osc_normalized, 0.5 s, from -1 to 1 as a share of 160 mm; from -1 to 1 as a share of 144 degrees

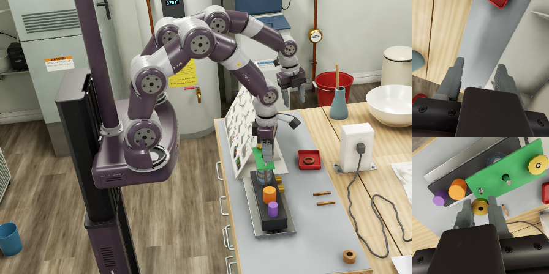R 431 -129 215, 1 0 -100, 32 95 1, 25. L 590 216 203, 12 0 -99, -98 -17 -12, 51. Base. Camera 221 -1419 1131, 1 84 -54, 99 -7 -9

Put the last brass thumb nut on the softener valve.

[-0.043, 0.031, -0.011, -0.002, -0.002, 0.038, 0.63, 0.000, 0.000, 0.000, 0.000, 0.000, 0.000, -0.08, 0.000, 0.000, 0.000]
